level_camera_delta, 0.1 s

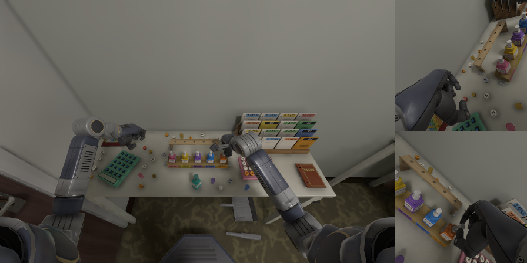R 132 581 390, 0 100 0, -13 0 99, 2, tips 18 34 106, 19 57 108, 6 44 66, -10 41 59, -21 40 53. L -277 540 410, 0 100 0, -49 0 -87, 14, tips 17 -26 106, 17 -68 108, 7 -43 74, -10 -40 65, -22 -39 59. Base. Head 0 48. Camera 694, 0 74 67, 100 0 0

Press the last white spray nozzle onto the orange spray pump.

R500501499500510499498t501502499i501496498m500500500r500500500l500500500 L500500500500500500501t500500500i500500500m500500499r500500500l501500500 B500500500 E500500
